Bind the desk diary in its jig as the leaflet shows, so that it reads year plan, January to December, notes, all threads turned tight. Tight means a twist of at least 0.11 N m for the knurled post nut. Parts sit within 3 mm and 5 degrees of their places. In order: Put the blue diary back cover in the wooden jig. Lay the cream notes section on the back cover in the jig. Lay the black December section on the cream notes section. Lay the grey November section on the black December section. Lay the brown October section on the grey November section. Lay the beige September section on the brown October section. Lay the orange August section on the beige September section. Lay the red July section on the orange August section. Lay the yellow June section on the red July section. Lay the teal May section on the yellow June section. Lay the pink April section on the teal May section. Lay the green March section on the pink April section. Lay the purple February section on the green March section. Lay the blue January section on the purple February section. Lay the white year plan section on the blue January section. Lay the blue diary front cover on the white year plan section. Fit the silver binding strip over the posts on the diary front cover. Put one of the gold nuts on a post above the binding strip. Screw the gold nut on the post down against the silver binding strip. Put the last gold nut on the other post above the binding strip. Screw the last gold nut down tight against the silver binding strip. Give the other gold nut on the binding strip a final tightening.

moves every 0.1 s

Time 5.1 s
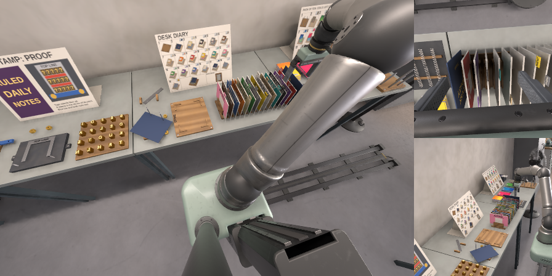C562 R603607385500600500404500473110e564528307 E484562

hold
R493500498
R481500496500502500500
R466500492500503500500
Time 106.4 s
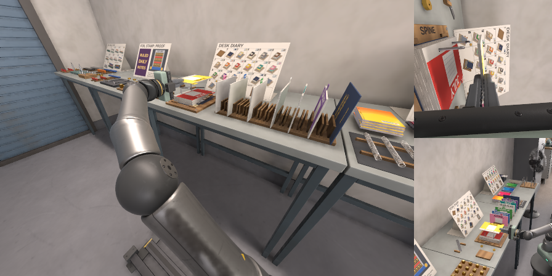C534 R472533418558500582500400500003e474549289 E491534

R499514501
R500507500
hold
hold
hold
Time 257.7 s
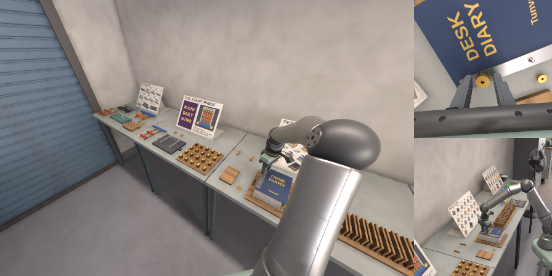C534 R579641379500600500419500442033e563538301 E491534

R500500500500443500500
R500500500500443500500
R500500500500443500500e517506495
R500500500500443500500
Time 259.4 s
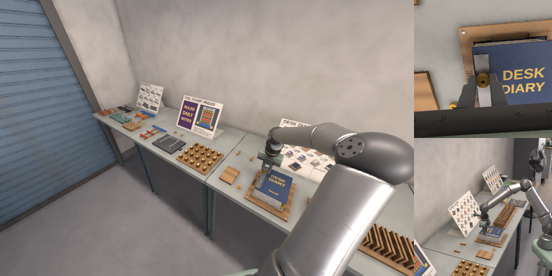C534 R579641379500600500582500442020e576543297 E491534

R500500500500503500500
R500500500500515500500
R500500500500530500500
R500500500500543500500
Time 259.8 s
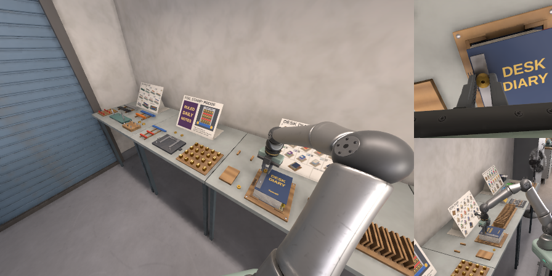C534 R579641379500600500566500425020e574542298 E491534

R500500500500552500500
R500500500500555500500e488495503
R500500500500555500500
R500500500500555500500
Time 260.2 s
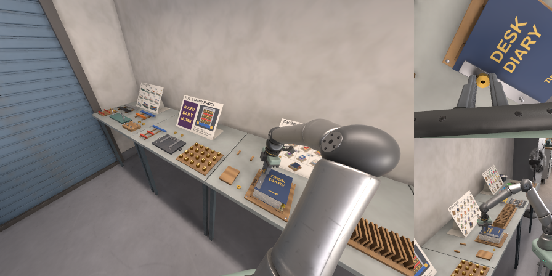C534 R579641379500600500490500400020e568540300 E491534

R500500500500556500500
R500500500500556500500
R500500500500555500500
R500500500500556500500
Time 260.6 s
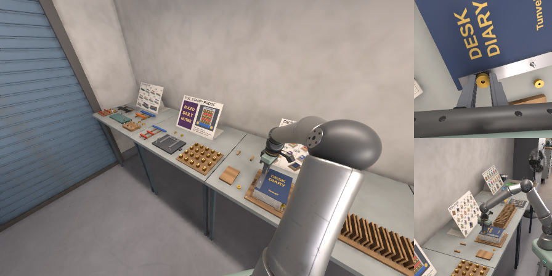C534 R579641379500600500425500434020e562538302 E491534

R500500500500556500500
R500500500500555500500
R500500500500555500500
R500500500499556500500
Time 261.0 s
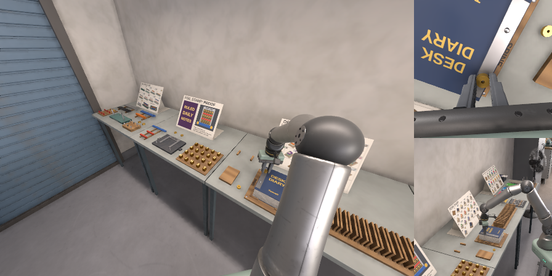C534 R579641379500600500401500512020e556537304 E491534

R500500500499556500500e491499503
R500500500500555500500
R500500500500556500500
R500500500500556500500
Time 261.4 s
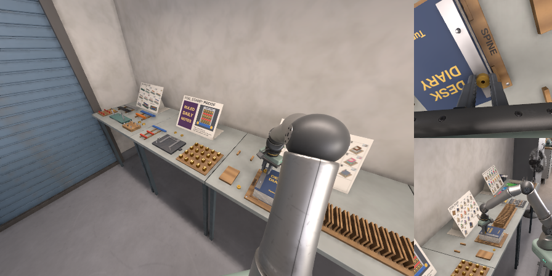C534 R579641379500600500444500583020e552537305 E491534

R500500500500555500500
R500500500500555500500
R500500500500556500500
R500500500500556500500
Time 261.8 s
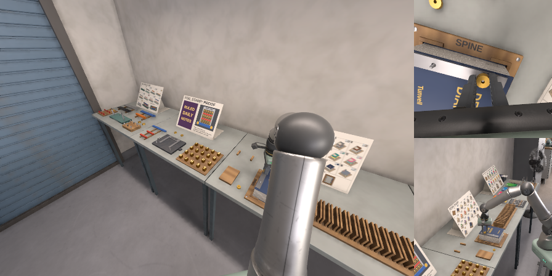C534 R579641379500600500535500594020e546537307 E491534

R500500500500555500500e491501503
R500500500499555500500
R500500500499554500500
R500500500500546500500
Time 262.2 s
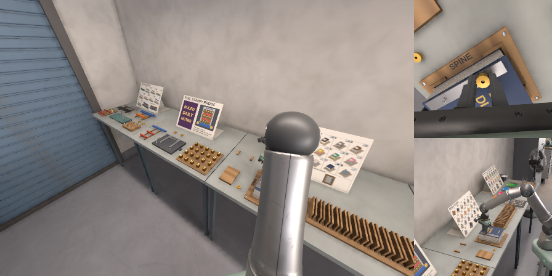C534 R579641379500600500593500537020e542538309 E491534

R500500500500536500500
R500500500500522500500
R500500500500510500500
hold
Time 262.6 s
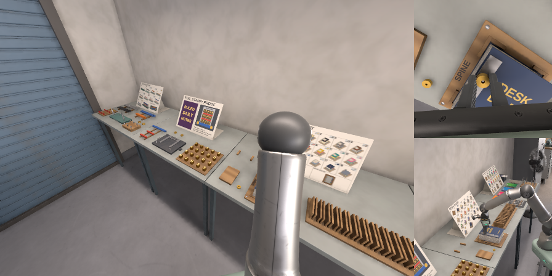C534 R579641379500600500600500501020e539538310 E491534

hold
R500500500500485500513
R500500500500468500500
R500500500500456500500
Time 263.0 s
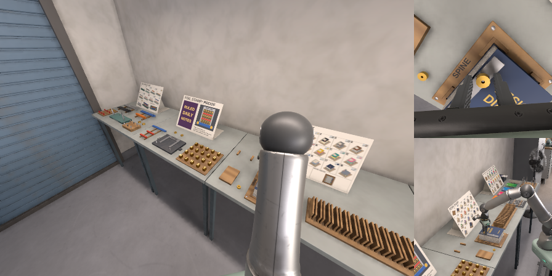C534 R579641379500600500597500523033e541538310 E491534

R500499500500449500500
R500499500500446500500
R500500500500445500500
R500501500500445500500e514499494
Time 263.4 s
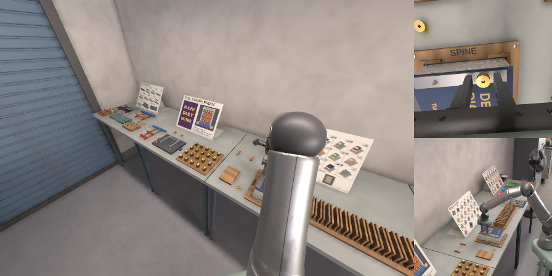C534 R579641379500600500550500586033e545537308 E491534

R500500500500445500500
R500500500500445500500
R499500500500445500500
R500500500500445500500
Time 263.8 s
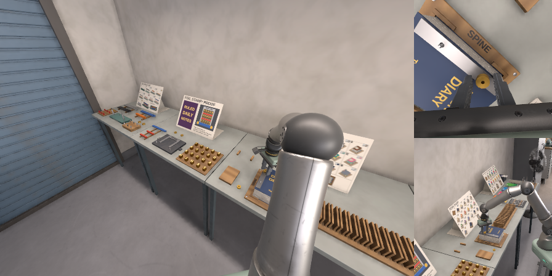C534 R579641379500600500479500598033e550537306 E491534

R500500500500446500500
R500500500499446500500
R500500500499445500500
R500500500500445501500
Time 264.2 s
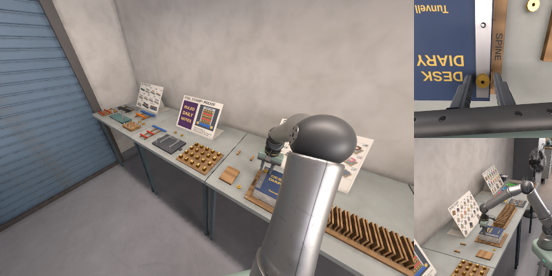C534 R579641379500600500409500541033e555537304 E491534

R500500500500445501500e515501495
R500500500500445500500
R500500500500445500500
R500500500500445500500
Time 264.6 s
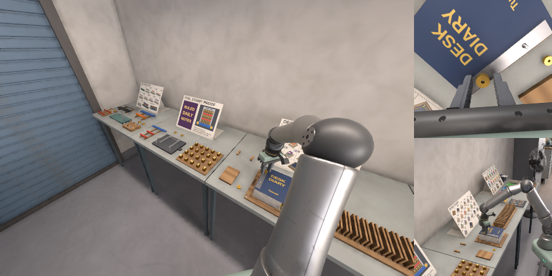C534 R579641379500600500409500459033e561538302 E491534

R501500500500445500500
R500500500500445500500
R500500500500445500500
R500501500500445500500e517504494
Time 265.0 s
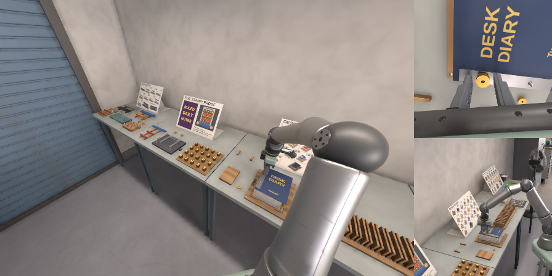C534 R579641379500600500470500405033e566539300 E491534

R500500500500446500500
R500500500500445500500
R500500500500447500500
R500500500500455501500
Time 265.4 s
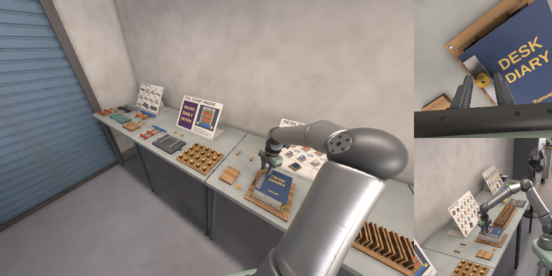C534 R579641379501600500550500413033e573541298 E491534

R500500500500465501500
R500500500500480500500
hold
hold
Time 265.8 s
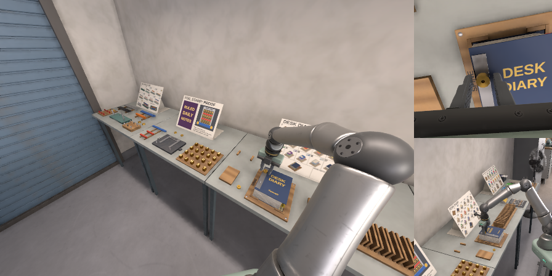C534 R579641379500600500576500435033e576542298 E491534

hold
R500500500500515500479
R500500500500532500500
R499500500500543500500
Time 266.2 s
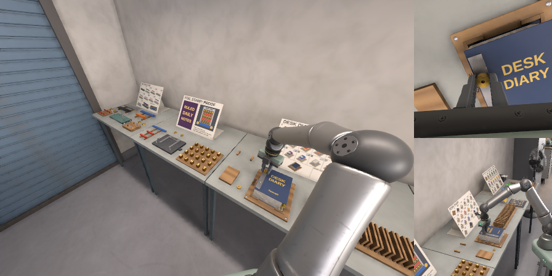C534 R579641379500600500558500419020e574542298 E491534

R500500500500551500500
R500500500500554500500
R500500500500554499500
R500500500500555499500e488497503
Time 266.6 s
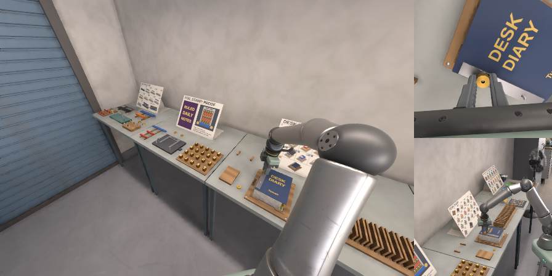C534 R579641379500600500482500402020e567539300 E491534

R500500500500555500500
R500500500500554500500
R500500500500554500500
R500500500500555500500
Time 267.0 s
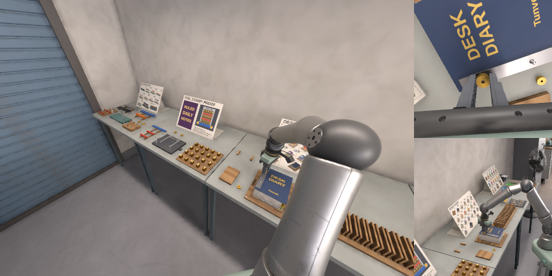C534 R579641379500600500415500447020e562538302 E491534

R500500500500555500500
R500500500500554500500
R500500500500554500500
R500500500500555500500
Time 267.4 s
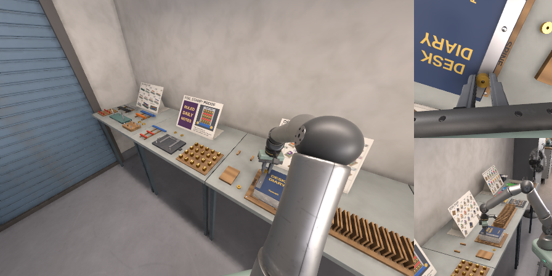C534 R579641379500600500404500527020e556537304 E491534

R500500500500555500500
R500500500500555500500
R500500500500554500500
R499500500500554500500e492500503
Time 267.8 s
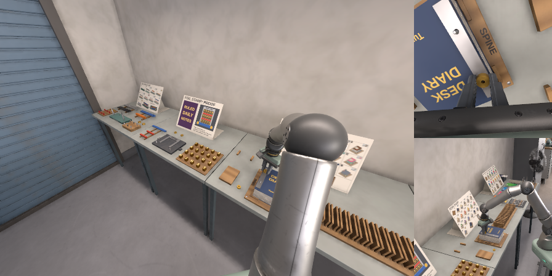C534 R579641379500600500447500585020e551537306 E491534

R499500500500555500500
R500500500500555500500
R500500500500554500500
R500500500500554500500
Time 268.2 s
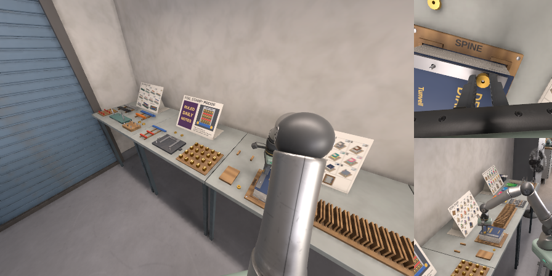C534 R579641379500600500537500593020e547537307 E491534

R499500500500555500500
R499500500500555500500
R500500500500553500500
R500500500500545500500
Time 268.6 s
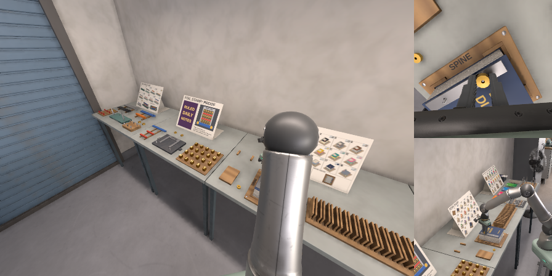C534 R579641379500600500593500536020e541538310 E491534

R500500500500535500500
R500500500500521500500
R500500500500510500500
hold
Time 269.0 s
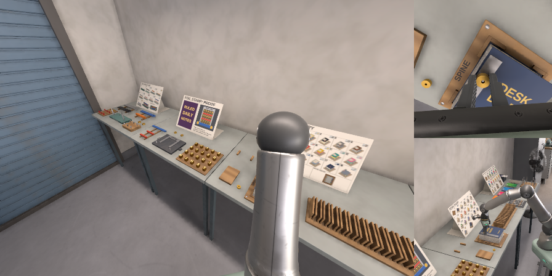C534 R579641379500600500600500501020e539538311 E491534

hold
R500500500500485500513
R500500500500468500500e510498496
R500500500500456500500
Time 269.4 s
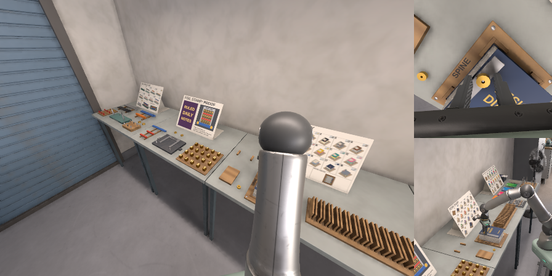C534 R579641379500600500597500523033e541538310 E491534

R500500500500448500500
R500500500500445500500
R500500500500445500500
R500500500500445500500
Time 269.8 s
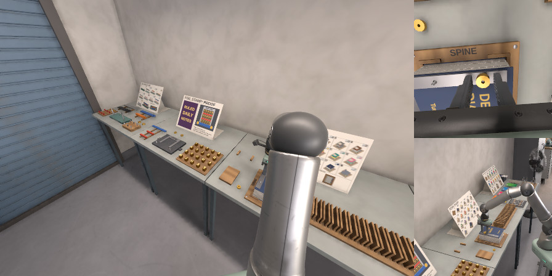C534 R579641379500600500550500587033e545537308 E491534

R500500500500445500500
R500500500500444500500
R500500500499444500500
R500500500499445500500e514500495
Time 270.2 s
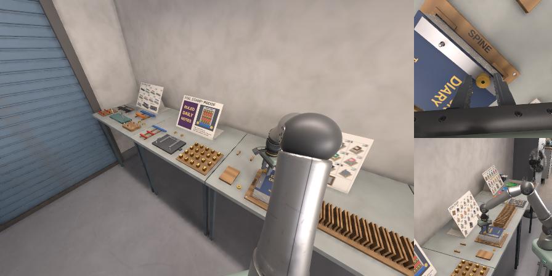C534 R579641379500600500467500595033e550537306 E491534

R500500500500445500500
R501500500500445501500
R500500500500444500500
R500500500500444500500
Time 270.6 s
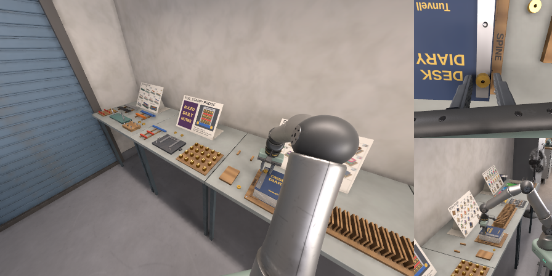C534 R579641379500600500408500538033e556537304 E491534

R499500500500445500500
R500500500500445500500
R500500500500445500500
R500500500500445500500
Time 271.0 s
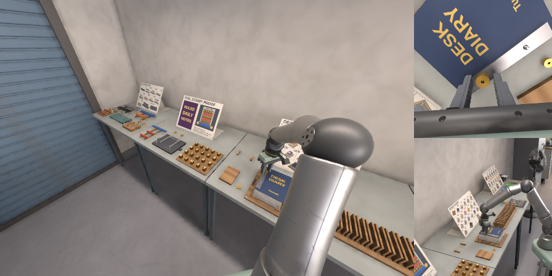C534 R579641379500600500406500466033e561538302 E491534

R500500500500445500500e516503495
R500500500500444500500
R501500500500444500500
R500500500500445500500
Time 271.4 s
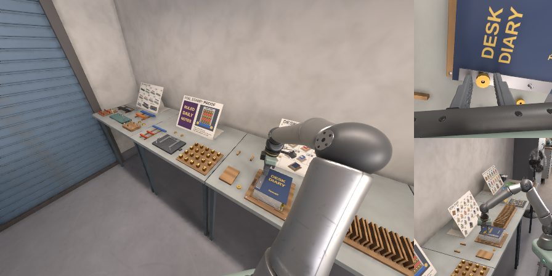C534 R579641379500600500474500403033e567539300 E491534

R500500500500445500500
R500501500500445500500
R500500500500446500500
R500500500500454500500
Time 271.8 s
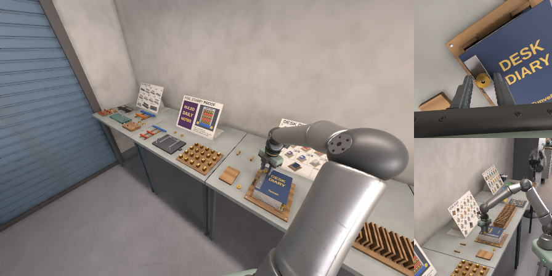C534 R579641379500600500545500411033e573541298 E491534

R500500500500465500500
R500500500500480500500
hold
hold
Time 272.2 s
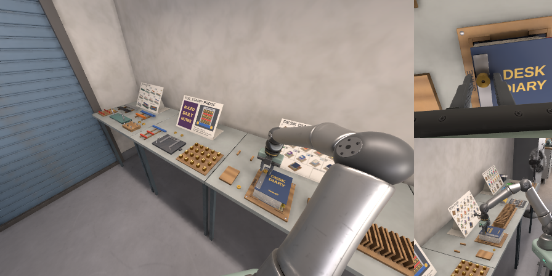C534 R579641379500600500579500439033e576543298 E491534

hold
R500500500500516500479
R500500500500532500500e493497501
R499500500500544500500
